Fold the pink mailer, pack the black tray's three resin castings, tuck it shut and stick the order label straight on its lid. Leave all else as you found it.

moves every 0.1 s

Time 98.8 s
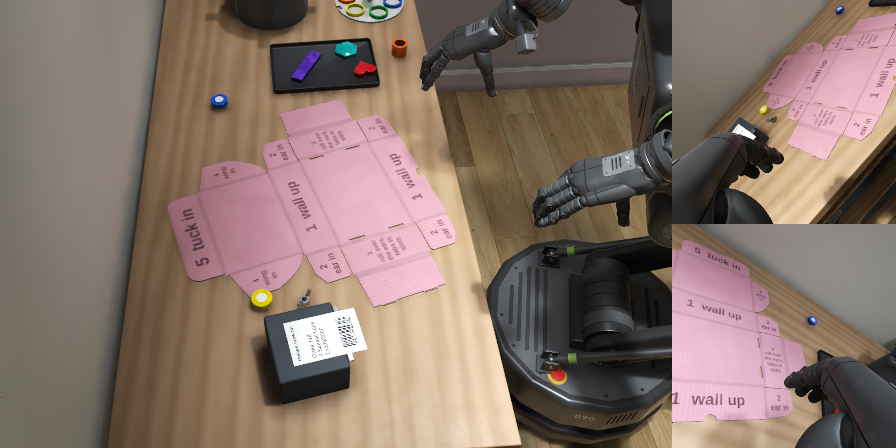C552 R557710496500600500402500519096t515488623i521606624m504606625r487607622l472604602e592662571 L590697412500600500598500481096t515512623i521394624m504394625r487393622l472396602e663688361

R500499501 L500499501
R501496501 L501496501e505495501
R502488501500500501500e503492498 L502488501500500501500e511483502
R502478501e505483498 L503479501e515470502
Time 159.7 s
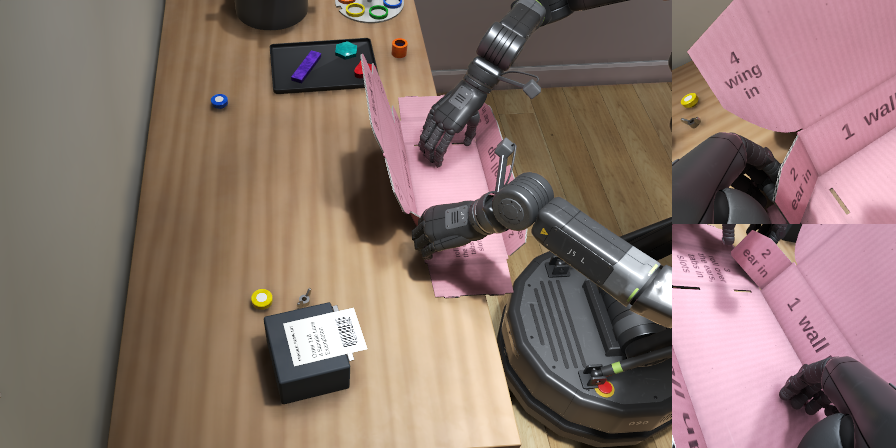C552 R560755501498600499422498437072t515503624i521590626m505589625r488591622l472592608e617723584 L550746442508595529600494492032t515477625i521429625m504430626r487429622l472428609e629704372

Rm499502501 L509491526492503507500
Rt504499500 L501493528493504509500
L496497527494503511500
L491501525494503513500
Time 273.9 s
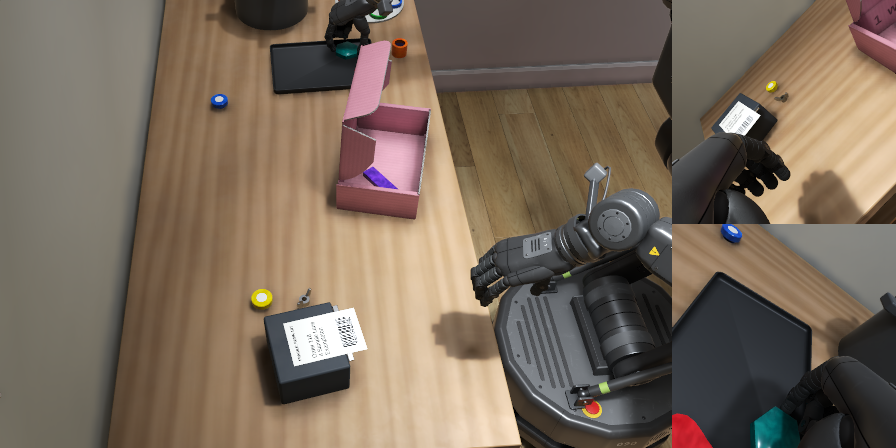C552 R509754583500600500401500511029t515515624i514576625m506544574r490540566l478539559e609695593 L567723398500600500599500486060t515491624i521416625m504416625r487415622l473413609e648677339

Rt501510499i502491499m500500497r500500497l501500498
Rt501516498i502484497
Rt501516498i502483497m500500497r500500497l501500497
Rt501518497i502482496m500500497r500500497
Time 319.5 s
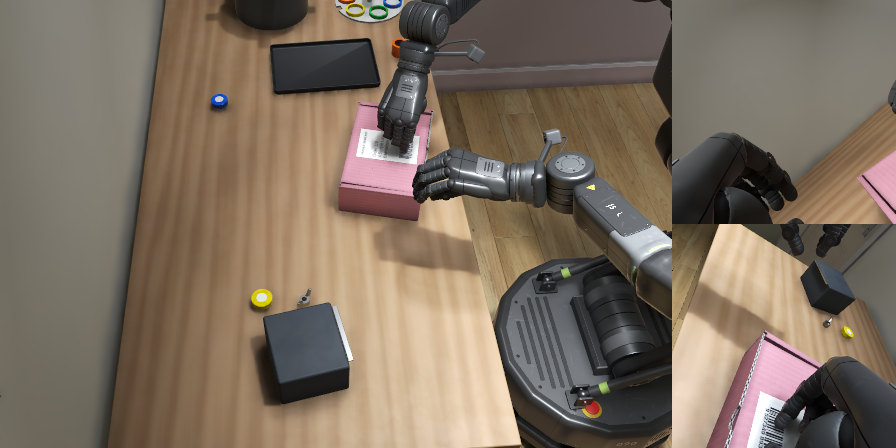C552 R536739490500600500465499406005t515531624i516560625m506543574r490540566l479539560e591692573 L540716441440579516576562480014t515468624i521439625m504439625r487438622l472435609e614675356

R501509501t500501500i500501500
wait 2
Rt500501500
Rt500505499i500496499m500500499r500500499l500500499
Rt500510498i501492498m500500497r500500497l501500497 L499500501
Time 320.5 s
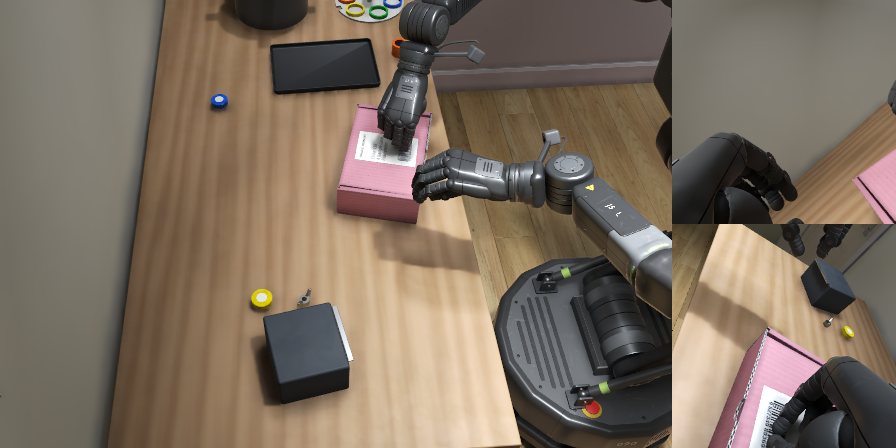C552 R536739490500600500465500406000t515538623i517554624m506543573r490540565l479539559e591692573 L540717441440579516576562480014t515468624i521439625m504439625r487438622l472435609e614675356

Rt499491503i498511503
R501506501t500487502i498513502 Lt500503500i500497500m500496500r500497500l500497500
R501498502t500480502i498520502 L500498498t500509500i500491500m500491500r500491500l500492500
R501486503t500472501i498528501 L500497495t500514500i500486500m500486500r501491499l500488500
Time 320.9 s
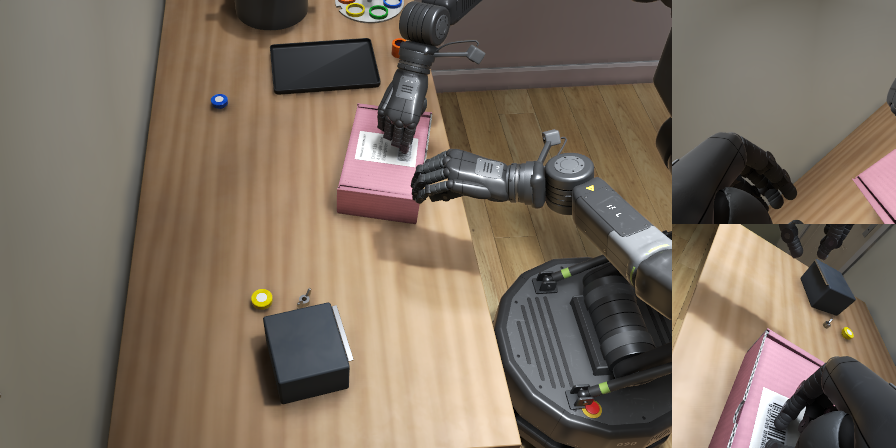C552 R536739490500600500465500406008t515530624i515563625m506544574r490540566l479539560e591692573 L540717441440579516576562480021t515471624i521436625m504435625r487435622l472432609e614675356

R503471507499504501500t500469498i499532498 L501495492t500517500i500483501m500484501r501487500l500484500
R507459512498508502500t500484499i500518498 L503495491t500516500i500484500m500484500r500484500l501486500
R515464525497511502500t500496500i501503500e519483530 L504495491
R519475537497512502500i501495501e528487537 L504496491r500492500
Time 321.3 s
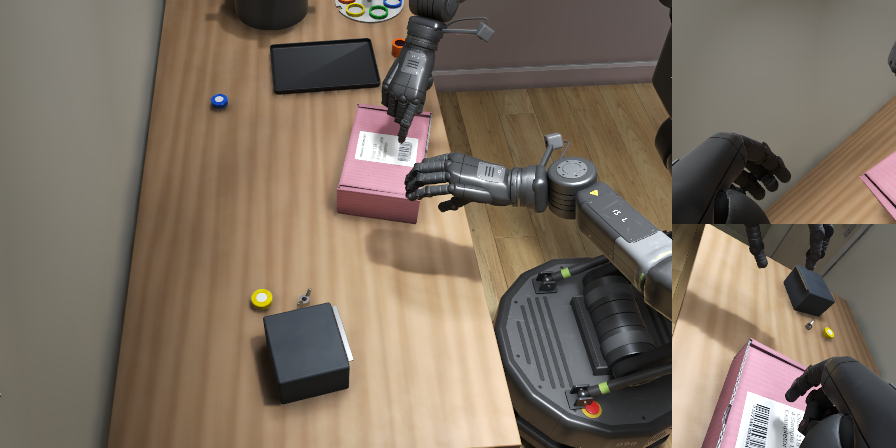C552 R538727494498600498457497410048t515504624i515591624m506544574r490540566l479539560e594687579 L540715437440579516576562480058t515490625i521416625m504416625r488417622l473415609e617674353

R522485544497512502500t500504500e536491541 L503497491m500498500l499497500
R522488545496512502500i500497500e540494539 L502497491l499498500
R523489545496511501500e543493537 L502497490
R522488545497511502500 L502497490
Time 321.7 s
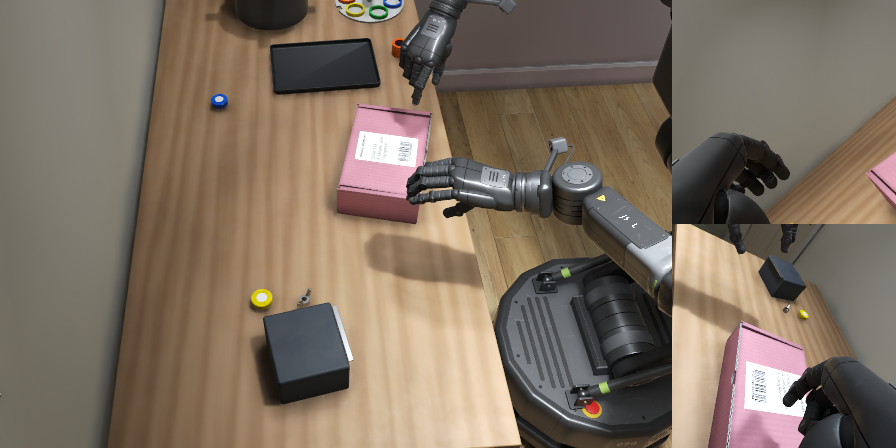C552 R546721511494600493443491418041t515508624i515585625m506544574r490540566l479539560e610683595 L541714434440579516576562479062t515492624i521415625m504415625r488415622l472412609e621674351

R523488546497512502500 L502497489500500499500
R522488544497511502500 L502497490
R519490537498509501500 L502497491
R515493527498507501500 L502498494
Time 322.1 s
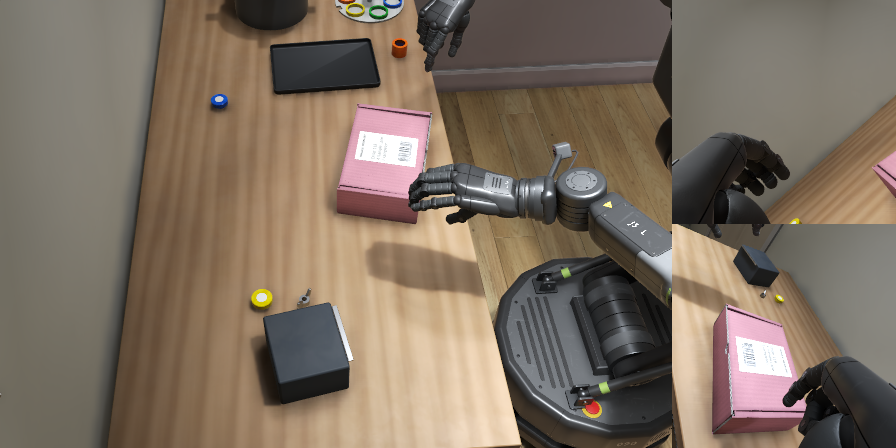C552 R554717528490599491432487428041t515508624i515585625m506544574r490540566l479539560e628680606 L541713430441579516576561479062t515492624i521415625m504414625r488415622l472412609e624673348

R508496514499504500500 L501498496
R503498506
hold
hold
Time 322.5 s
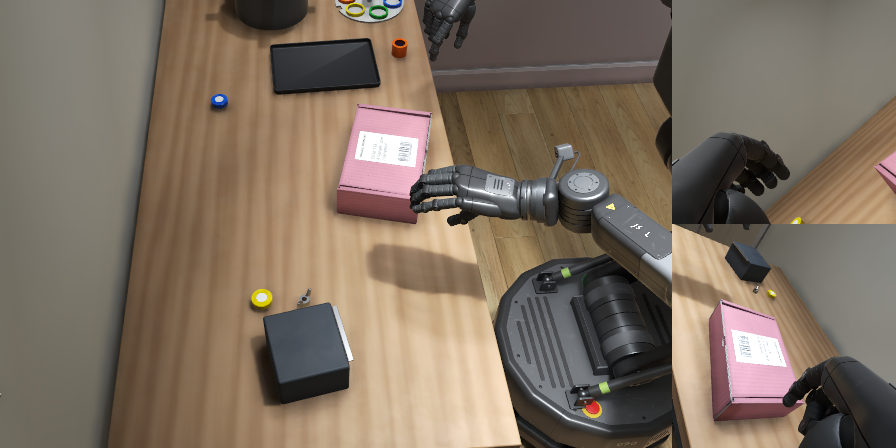C552 R556716532490599490430486430041t515508624i515585625m506544574r490540566l479539560e633679608 L541713429441579516576561479062t515492624i521415625m504414625r488415622l472412609e625673348

hold
hold
hold
L501499500
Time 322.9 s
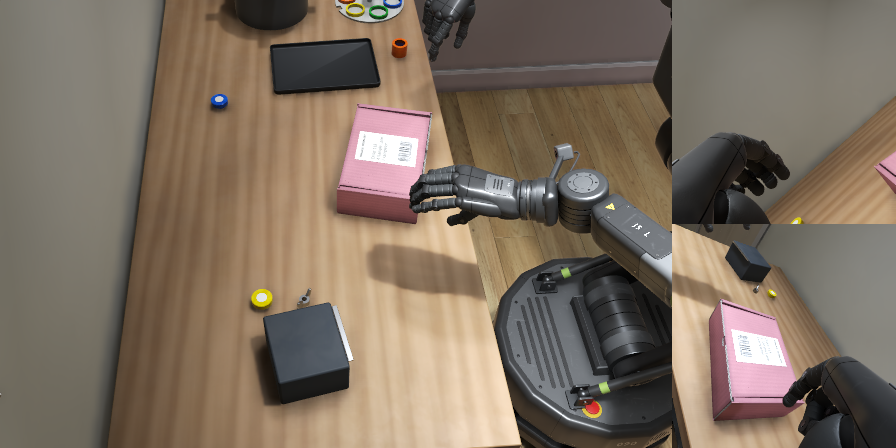C552 R556716532490599490430486430041t515508624i515585625m506544574r490540566l479539560e633679608 L541713429441579516576561479062t515492624i521415625m504414625r488415622l472412609e625673348

hold
hold
hold
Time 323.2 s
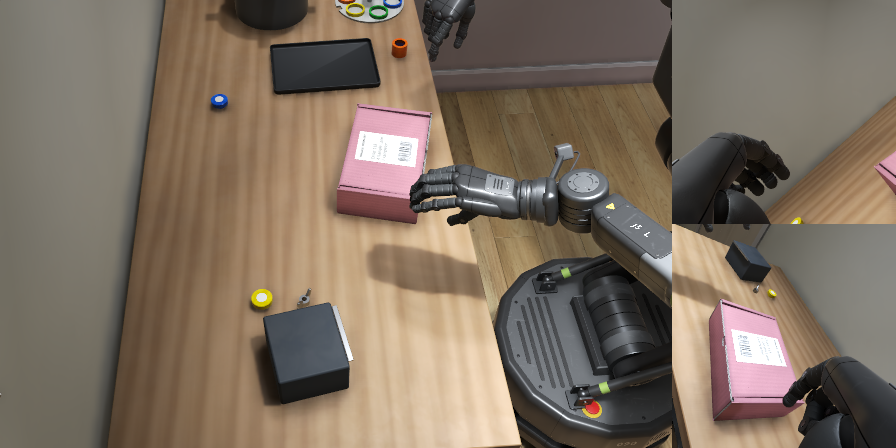C552 R556716532490599490430486430041t515508624i515585625m506544574r490540566l479539560e633679608 L541713429441579516576561479062t515492624i521415625m504414625r488415622l472412609e625673348

hold
hold
hold
hold
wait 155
done
